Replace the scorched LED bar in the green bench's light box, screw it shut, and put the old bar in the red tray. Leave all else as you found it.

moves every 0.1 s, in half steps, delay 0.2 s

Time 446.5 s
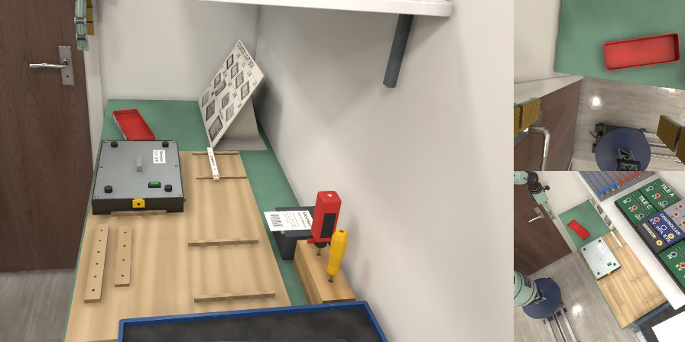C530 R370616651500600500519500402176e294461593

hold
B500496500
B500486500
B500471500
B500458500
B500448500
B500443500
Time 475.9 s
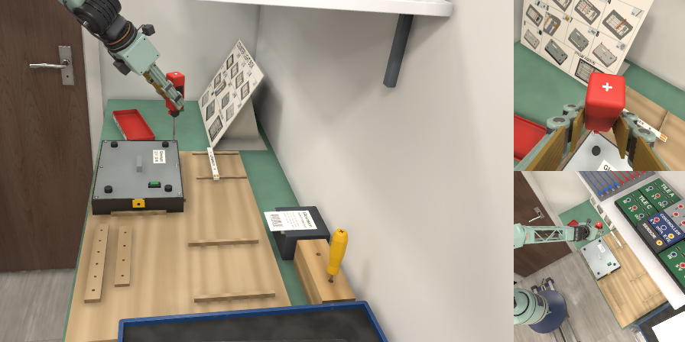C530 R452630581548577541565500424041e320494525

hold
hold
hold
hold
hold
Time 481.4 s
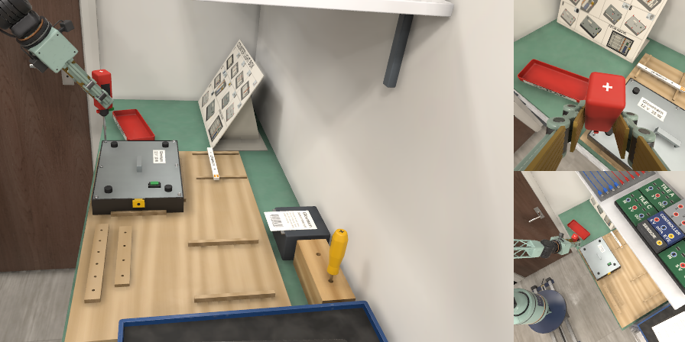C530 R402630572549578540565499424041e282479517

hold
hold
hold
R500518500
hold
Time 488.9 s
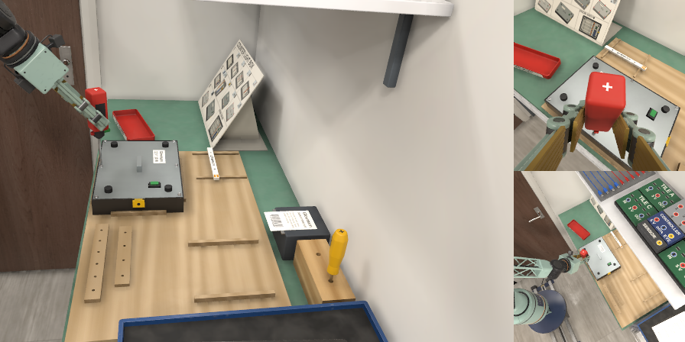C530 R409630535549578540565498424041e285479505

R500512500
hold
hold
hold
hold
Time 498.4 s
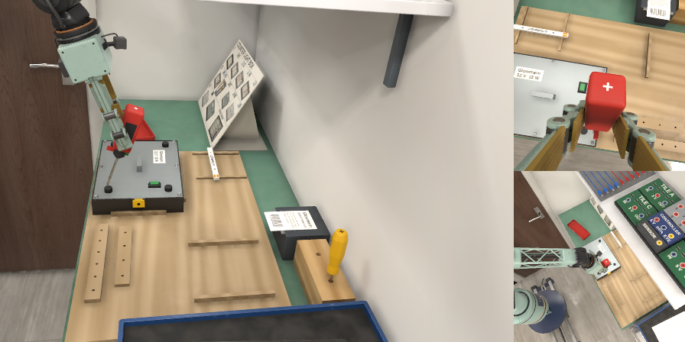C530 R440624499534594508522500402041e308487502

R604498446501498482500
R602496445503498483500
R603498448503496483500
R603498448503496483500
R603498448503498483500
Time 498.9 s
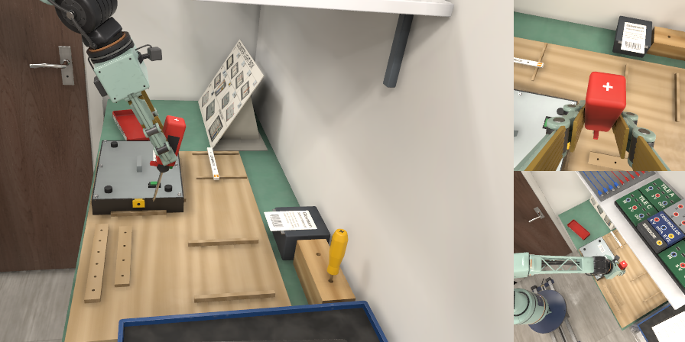C530 R467624486543590511525500403041e326496494

R602496445503498483500
R604496446502498480500
R604496446502498480500
R605498449503498483500
R606498452503498483500
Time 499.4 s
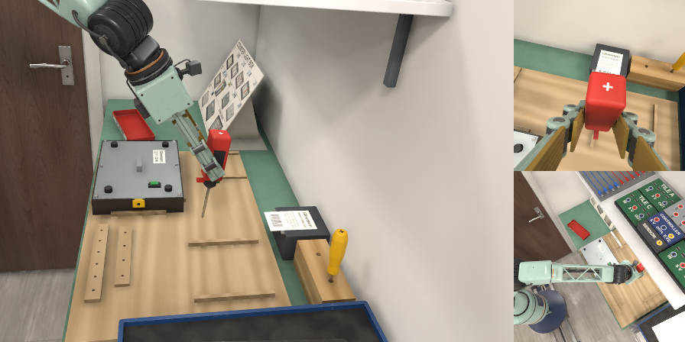C530 R493623472552584515528500404041e343509484

R608500456503500483500
R609502458502504485500
R611504466501508487500
R615506471500510488500
R614506477499512490500
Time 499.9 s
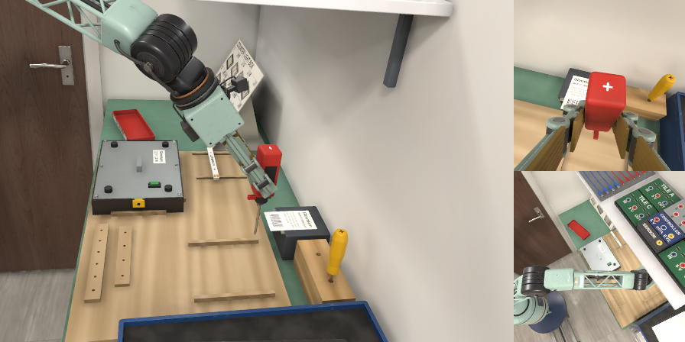C530 R521624460557580517528500404041e362528476

R614508482499512493500
R599508487499512493500
R580506488500510491500
R549500495
R520498497
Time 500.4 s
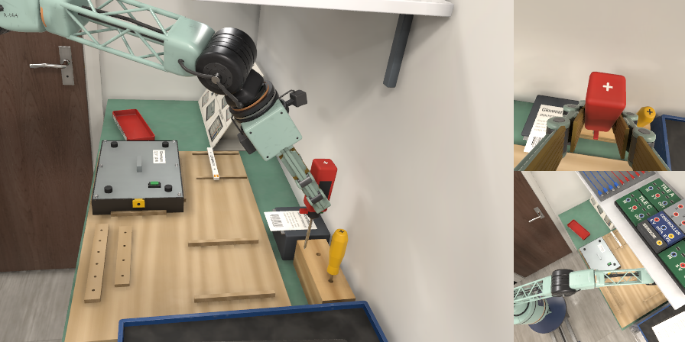C530 R547626455559580511519500402041e382555474

hold
hold
R500504500
R500510500497500501500
R503524499
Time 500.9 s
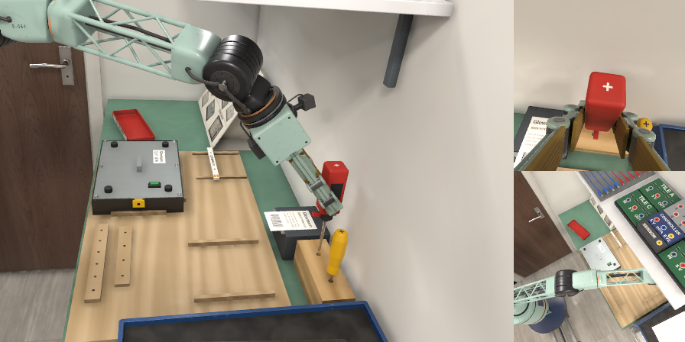C530 R549626455562578511518499402041e382556474

R500538500
R500558500
R500568500
R500558500
R498540499
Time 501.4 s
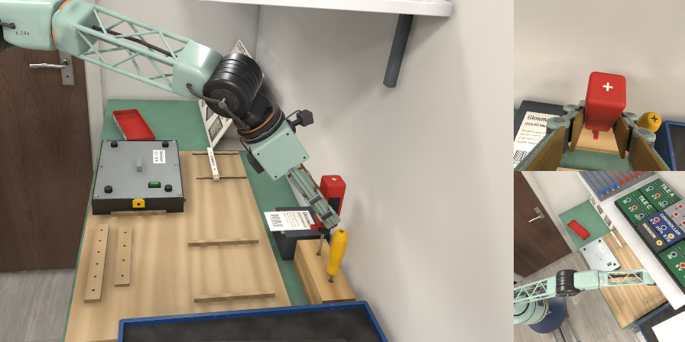C530 R550638455562578510518498402041e383558474

R497514501
hold
hold
R500498500
hold
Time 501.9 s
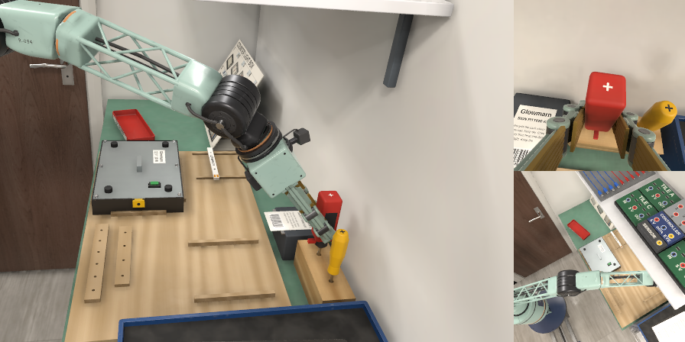C530 R550644455562578510518498402041e384559474

hold
R498498499500500500516
hold
hold
hold
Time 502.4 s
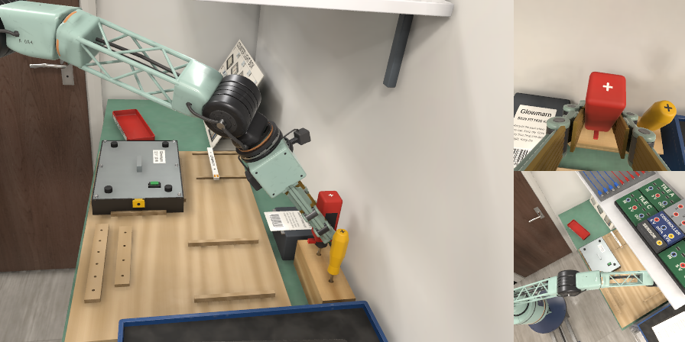C530 R550644455562578510518498402046e384559474

hold
hold
R480494498
R446484490
R412472494499496502500
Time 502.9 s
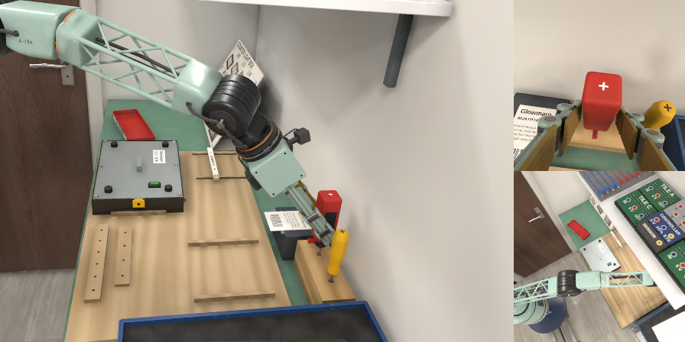C530 R548644455562578510518498402057e383557474

R397476508495488504500
R401490533492478509500
R410502557488470514500
R418508568486464517500
R421510575486462517500
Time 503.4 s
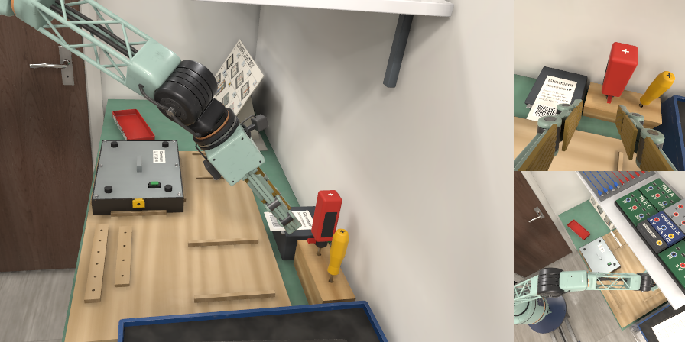C530 R524640459559579513531493405057e366533476

R421510570487464518500
R422510573487464518500
R423510571487462515500
R420510572487462515500
R421510570487462515500
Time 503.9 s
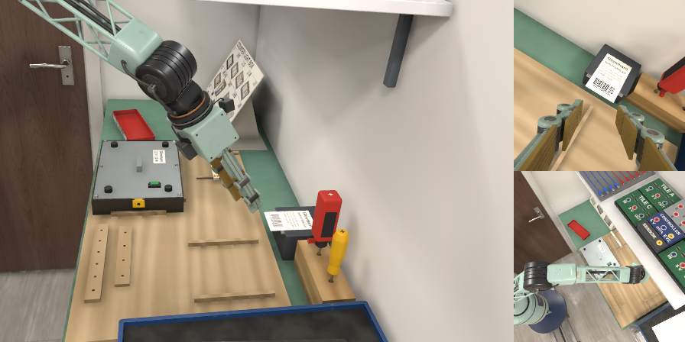C530 R504642478546587518560485421057e358522484

R422510573486462517500
R423510571486464517500
R420510572486464517500
R421510570487462515500
R421508570487462515500
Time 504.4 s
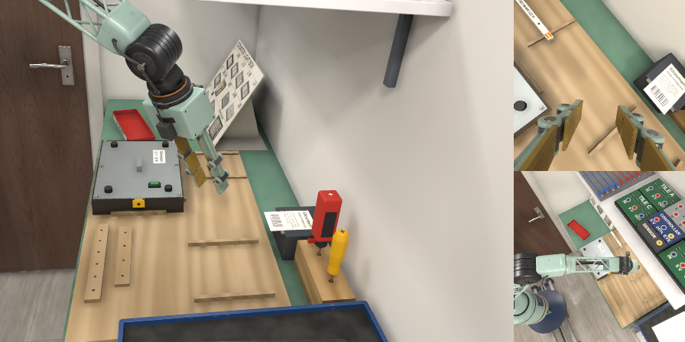C530 R483644496531593518582483446057e351514494

R424510569486464517500
R421510570486464517500
R421510570487464515500
R421508570487464515500
R423508571485464514500
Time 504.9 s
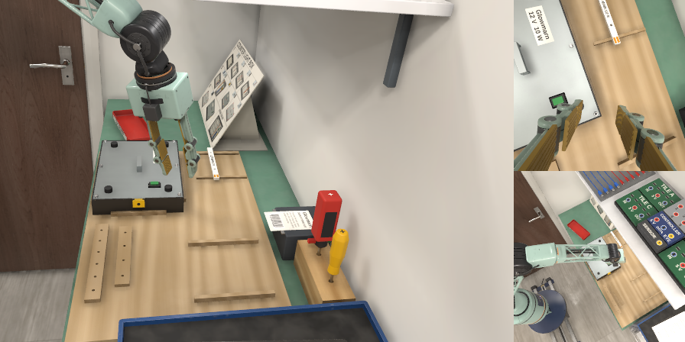C530 R462647514517598513596487477057e344508505

R423510571484462516500
R421510570485464514500
R427514569487466515500
R438526561489472512500
R459540548492482509500
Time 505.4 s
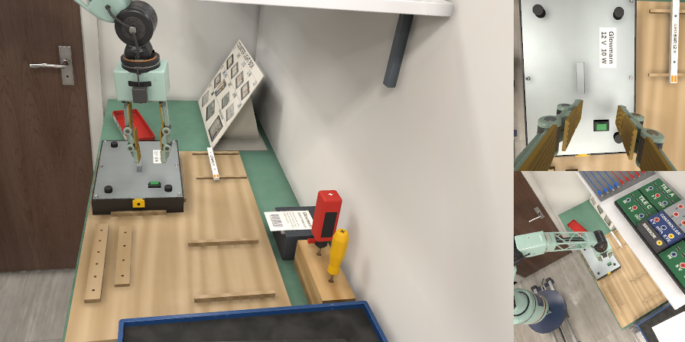C530 R441649532505600503599495510057e337504517

R479548537496492507500
R491550527
R496538519
R498518508
hold
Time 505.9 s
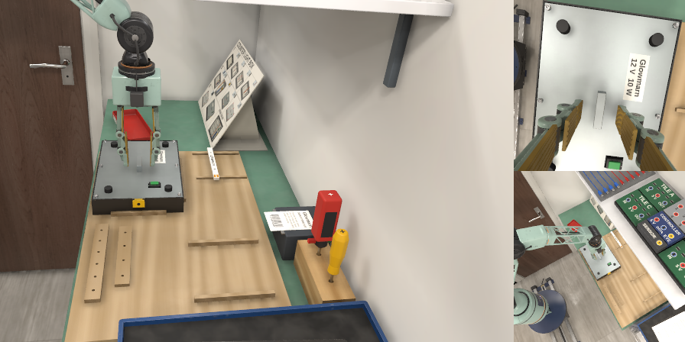C530 R435660541500600499598500518057e341507524

hold
hold
R500500500502500501460
R502500501502500501460
R502500501500500500460
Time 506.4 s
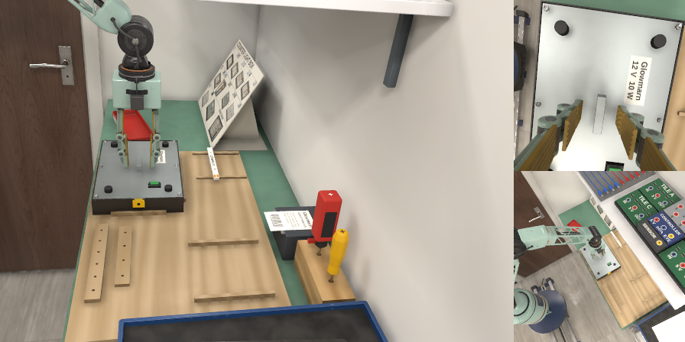C530 R435661541500600500598500518057e341507524

R500500500500500500460
R500500500500500500460
R501500498500500500470
R500500500
hold
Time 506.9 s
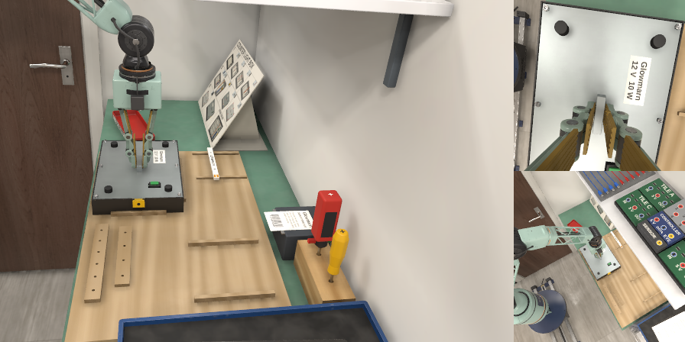C530 R435661541500600500598500518013e341507524

R500496500
R500492500
R500486500
R500478500
R500478500
R500482500
hold
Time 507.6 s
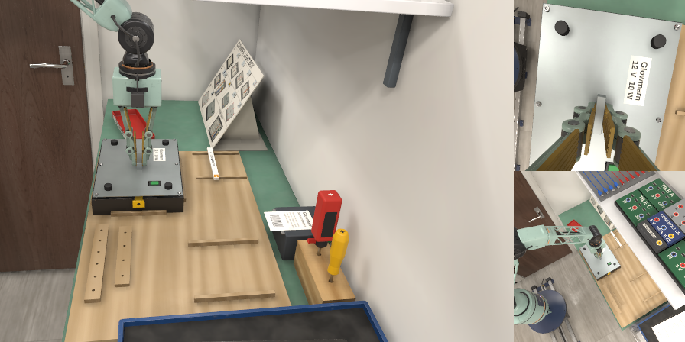C530 R435658541500600500598500518013e340506524

hold
hold
hold
R517482475
R534472448
R551476423
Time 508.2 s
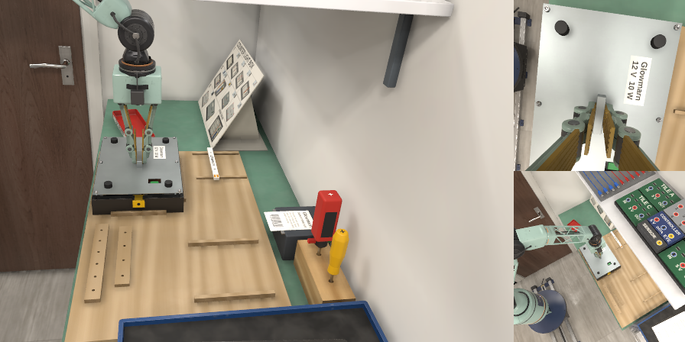C530 R436657541500600500598500518013e340506523

R561492413
R566498404
R566498404
R563496405
R563498405
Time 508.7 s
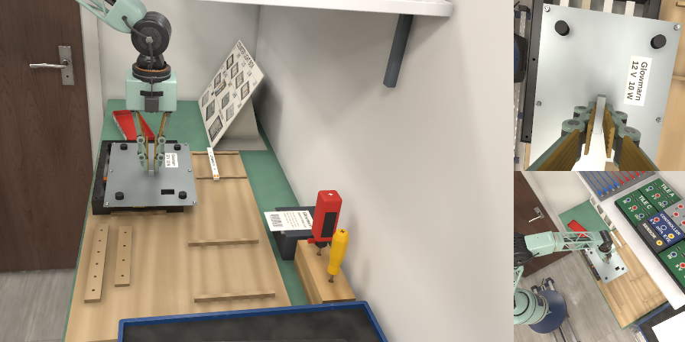C530 R450654519498600501598502519013e350513511

R563498405
R565498406
R565498406
R563496405498500496500
R563496405
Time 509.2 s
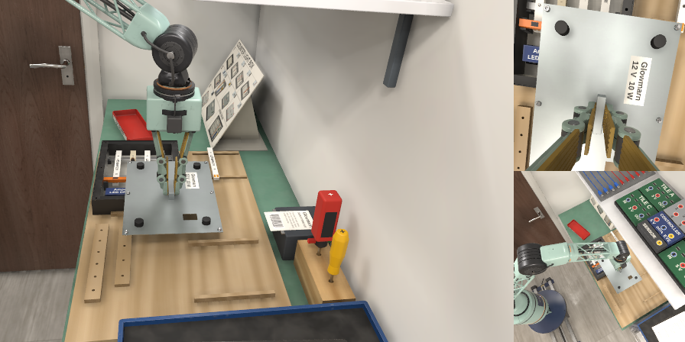C530 R467654495498600501598502519013e361524499

R566498404
R565500406
R565500406
R563506409
R558518418
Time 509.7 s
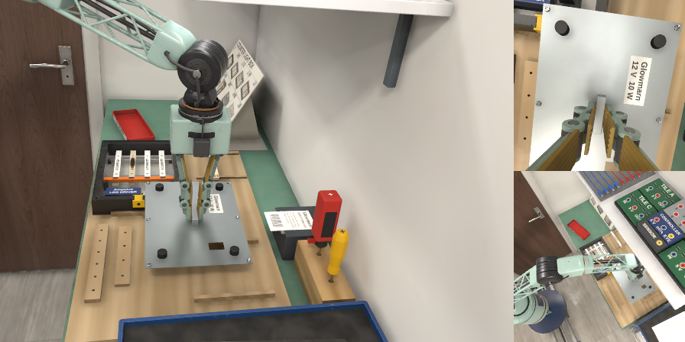C530 R483654470498600501598502519013e374540485

R539546444
R519566474
R506562494
R499542502
R498516503
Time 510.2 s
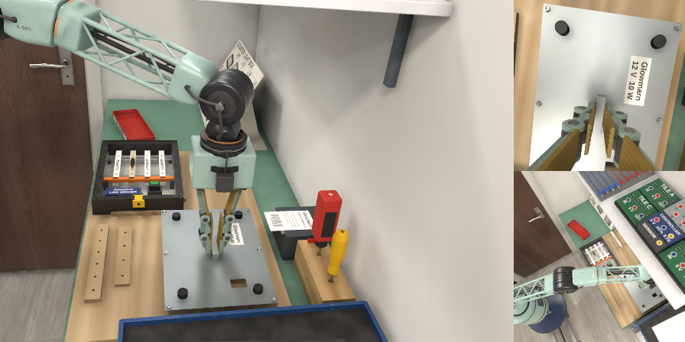C530 R494665454499600501598501519013e382554478

hold
hold
hold
hold
hold
R498502499500500500519
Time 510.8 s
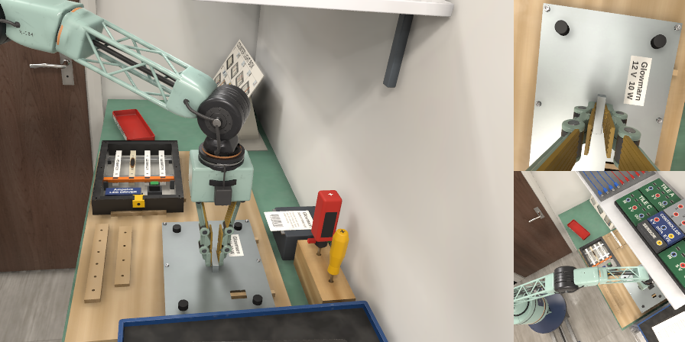C530 R494669455500600500598500519013e382554478

hold
hold
hold
hold
hold
R500496500
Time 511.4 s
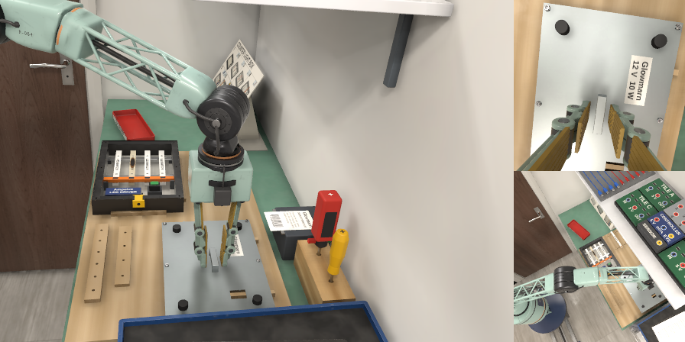C530 R494669455500600500598500519032e382554478

R500470500
R498440503
R485430522500512500500
R468444544499526502500
R455468559499534502500
R452486565500538500500
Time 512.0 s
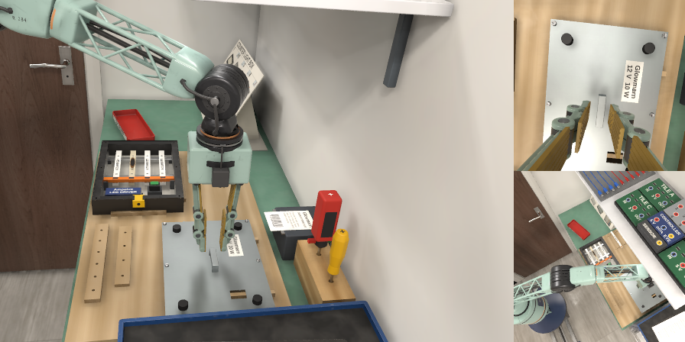C530 R491657459500600500600500510032e377546481

R452500565502540501500
R451500566501538503500
R451498566501538503500
R451498566501538503500
R450498564502538501500
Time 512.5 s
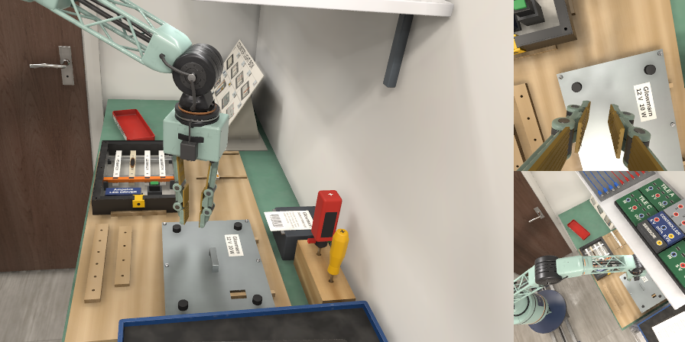C530 R478656476501600499597499474032e367531491

R451500566503540502500
R451498566502540504500
R453500567502538504500
R451500566501538503500
R450498564502538501500
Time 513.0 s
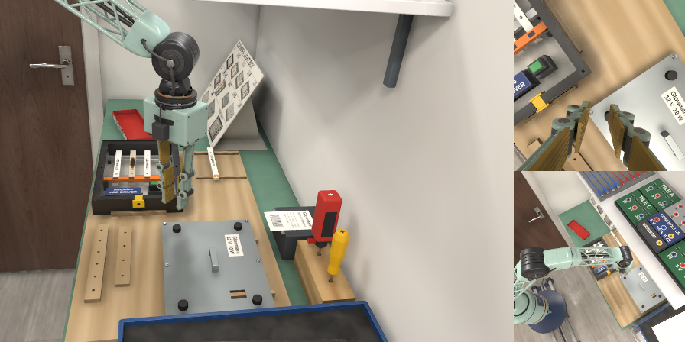C530 R465656493501600500581499442032e358520500

R452498565502538501500
R452498565501538503500
R451500566502538504500
R451500566503538502500
R452498565502540501500
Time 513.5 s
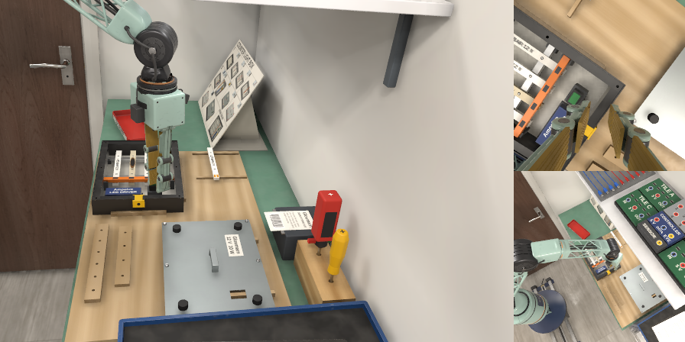C530 R452656511501600499556499417032e349512509

R452500565501538503500
R456500558502534504500
R461500549503528502500
R472500537502522501500
R482500527501516503500
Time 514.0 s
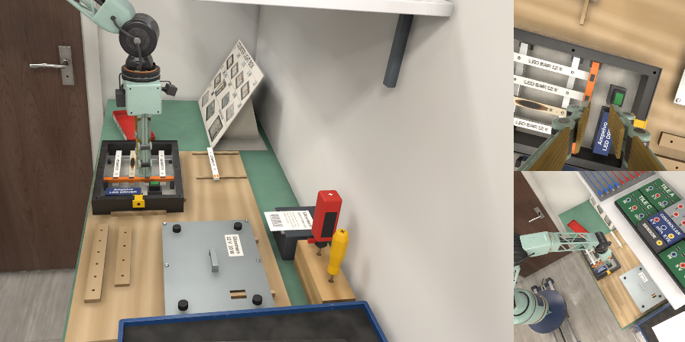C530 R440656526501600499526499403032e341506517

R490500513
R495500504
R499500502502500501500
hold
R500504500
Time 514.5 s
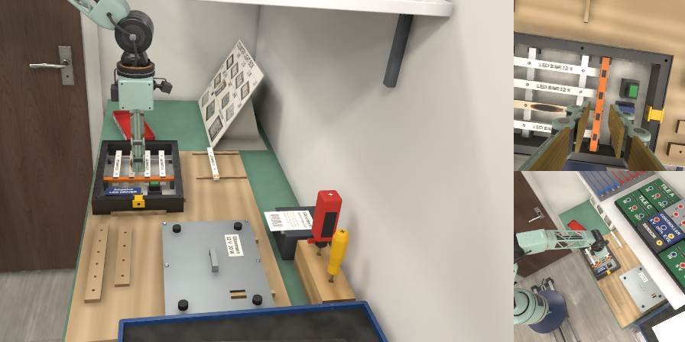C530 R437655530500600500519499402032e340505518

R500524500
R501548498
R503554499
R500540500
R500520500
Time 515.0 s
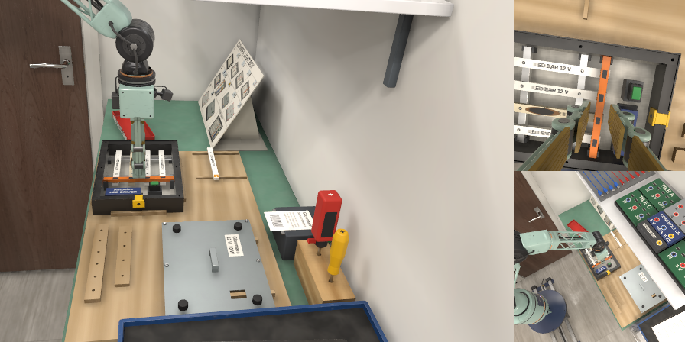C530 R438663530500600500519500402032e344508519

R500506500
hold
hold
R500500500500500500468
hold
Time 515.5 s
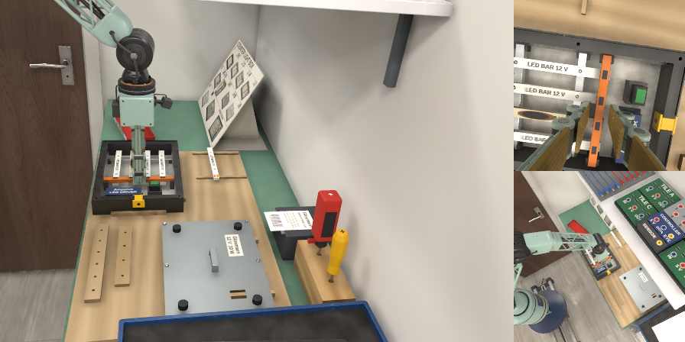C530 R438666530500600500519500402032e345509519

hold
hold
hold
hold
hold
R500494500
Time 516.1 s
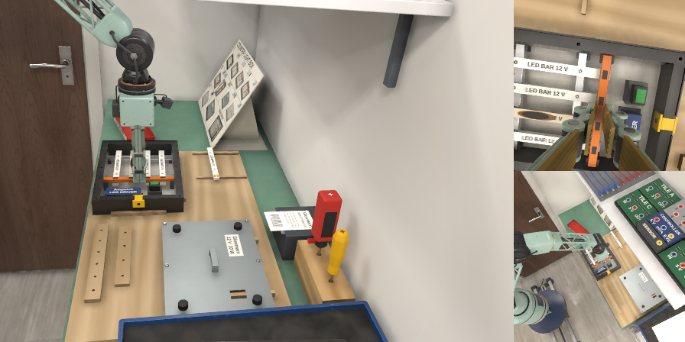C530 R438666530500600500519500402013e345509519

R500488500
R500476500
R503472499
R517470498500490500500
R537472496500480500500
R555484492501470503500
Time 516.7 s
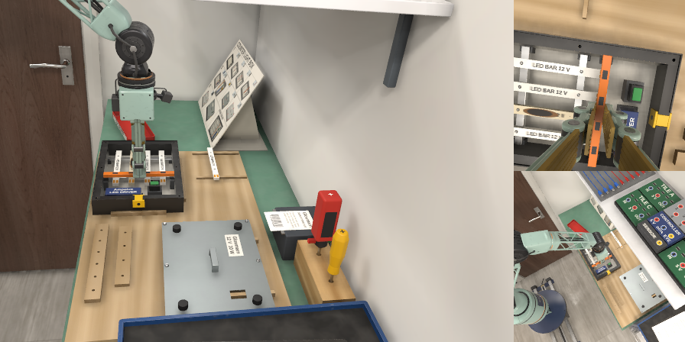C530 R439660530501600500521500402013e343507518

R565496491499466502500
R570502489500462500500
R570502489499462497500
R570502489500462496500
R569502491500462496500
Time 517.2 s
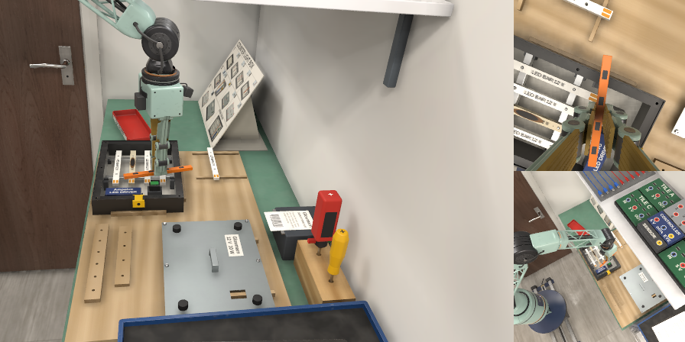C530 R455658527498600500550501414013e353516517

R569502491500462496500
R570502489501462498500
R570502489501462498500
R569502491499462497500
R569504491500464496500
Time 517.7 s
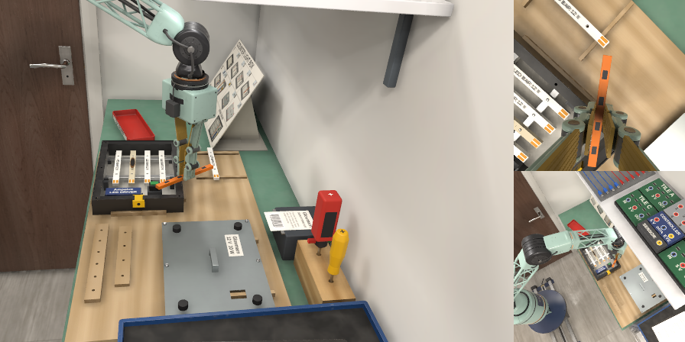C530 R473658525498600500577502436013e366528516

R568510490500464496500
R549538491499474497500
R527568497499486497500
R512574500
R503556499
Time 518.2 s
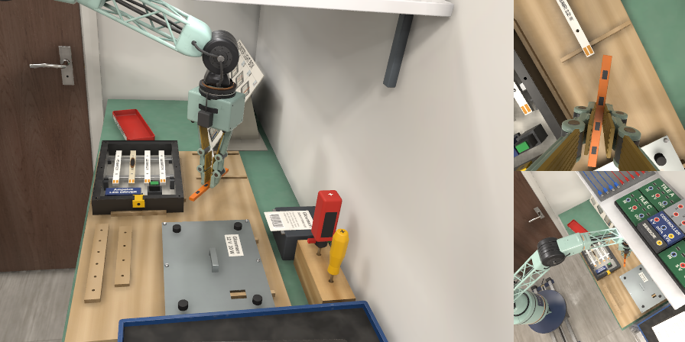C530 R487665523498600500591502458013e377542516

R498528499
hold
hold
R500502500
hold
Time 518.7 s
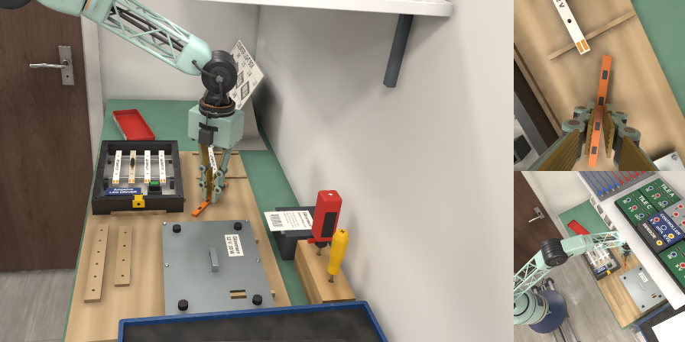C530 R487673523500600500591500459013e378544516

hold
R500502500
R500504500
hold
hold
R500504500500500500513
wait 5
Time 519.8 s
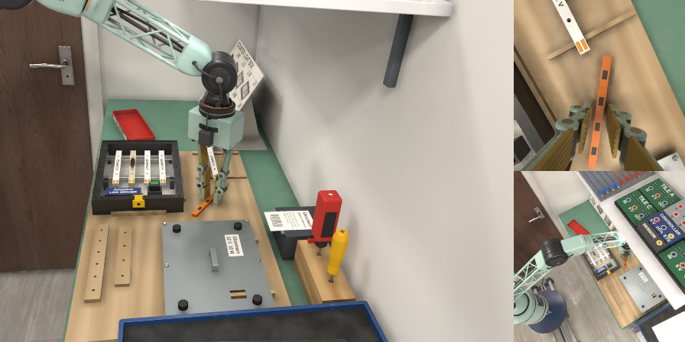C530 R487673523500600500591500459026e378544516

R500486500
R500460500
R488434505500496500500
R468428516500490500500
R440442528500482500500
R418470539500476500500
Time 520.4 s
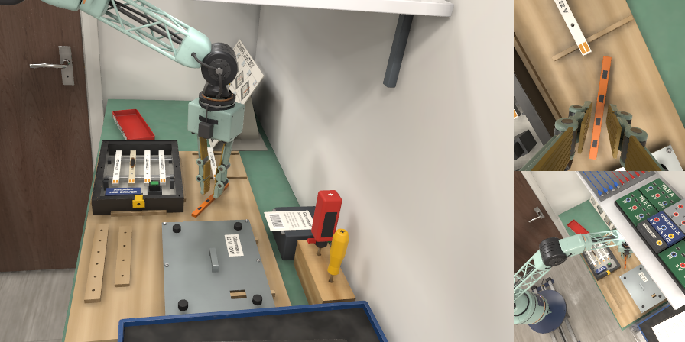C530 R486664523500600500592500460026e373538516

R408492544501474503500
R404500547501472503500
R404500547501472503500
R403496546501472503500
R404498547500472504500
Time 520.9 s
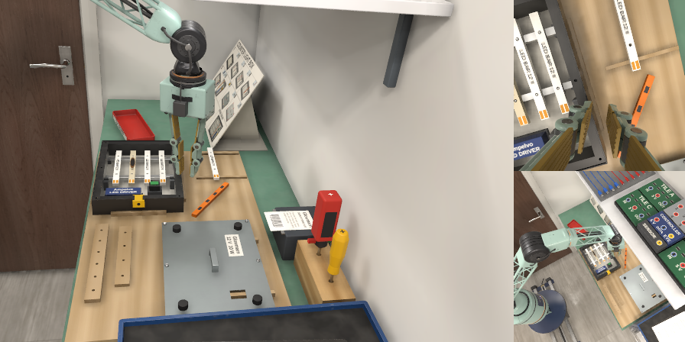C530 R464659534502600500598498482026e356519522

R404500547500472504500
R404500547500472504500
R405500545500472504500
R416512539502476505500
R440534528502482505500
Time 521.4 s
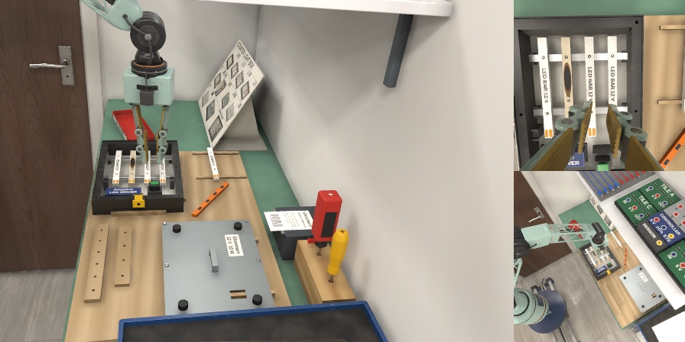C530 R439658546502600499600498508026e340506527

R469552514502490505500
R490550506
R499532502
R500514500
hold
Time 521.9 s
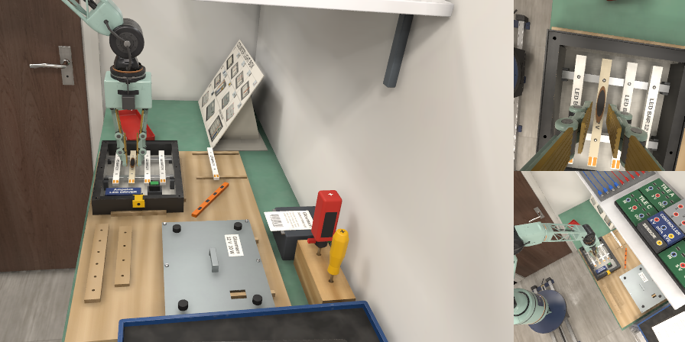C530 R428668551500600500598500519026e340507530

hold
R500500500500500500474
hold
hold
hold
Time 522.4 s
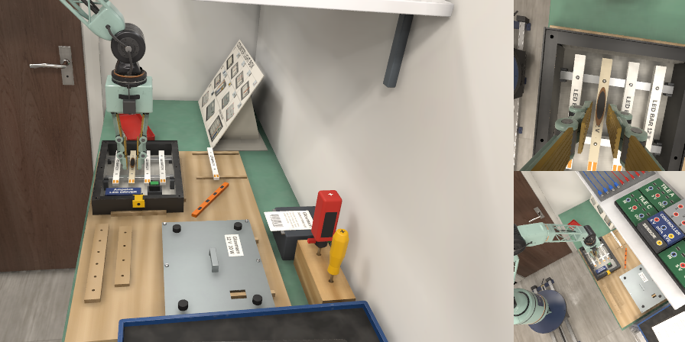C530 R428669551500600500598500519018e341507530

R500498500
R500492500
R500482500
R500470500
R507462504
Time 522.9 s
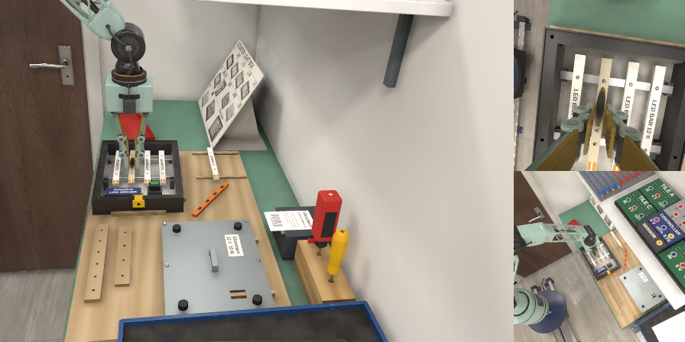C530 R428668551500600500598500519015e340507530

R524454511
R546460519
R571480529
R589498537
R596506541
